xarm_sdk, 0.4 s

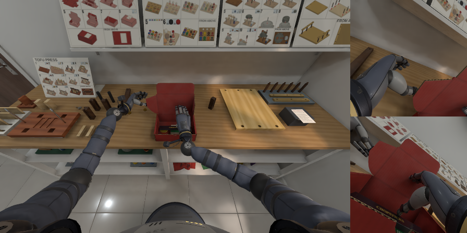R 612 -18 937, 84 11 -54, 53 7 84, 96, tips 16 -9 124, 21 106 124, 4 107 125, -12 107 122, -28 105 102. L 714 177 987, 39 -84 -38, -92 -36 -16, 72, tips 15 -6 125, 21 -91 125, 4 -93 125, -12 -92 121, -27 -97 106. Base. Head 0 48. Camera 127 -1 1473, 67 0 -74, 0 -100 0
right.set_servo_cartesian([611.5, -17.5, 936.7, 122.4, 0.0, 97.7])
right.set_gripper_position(850)
right.move_thumb(15.9, -9.2, 123.9)
right.move_index(21.4, 105.7, 124.2)
right.move_middle(4.1, 106.5, 125.3)
right.move_ring(-12.5, 106.8, 121.6)
right.move_little(-28.0, 104.7, 102.0)
left.set_servo_cartesian([713.5, 176.9, 986.8, -156.7, -65.5, -90.2])
left.set_gripper_position(634)
left.move_thumb(14.8, -5.6, 124.7)
left.move_index(20.9, -91.2, 125.3)
left.move_middle(4.5, -93.2, 125.3)
left.move_ring(-12.4, -92.5, 121.2)
left.move_little(-27.4, -96.6, 106.1)
base.move(0.0, 0.0, 0.0)
head.move(0.1, 47.9)

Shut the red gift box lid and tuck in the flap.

right.set_servo_cartesian([609.4, -17.2, 921.5, 123.5, 0.2, 97.7])
right.move_thumb(19.2, -41.3, 106.9)
right.move_index(21.5, 105.4, 124.1)
right.move_middle(3.2, 107.7, 125.2)
right.move_ring(-12.4, 106.6, 121.3)
right.move_little(-27.9, 104.9, 102.1)
left.set_servo_cartesian([658.7, 144.3, 984.6, -156.8, -65.6, -90.2])
left.set_gripper_position(509)
left.move_thumb(15.1, -15.6, 124.3)
left.move_index(20.9, -84.3, 125.4)
left.move_middle(4.0, -86.9, 125.4)
left.move_ring(-12.4, -85.3, 121.2)
left.move_little(-27.5, -87.1, 108.9)
base.move(-0.2, 0.0, 0.0)
head.move(0.2, 47.9)
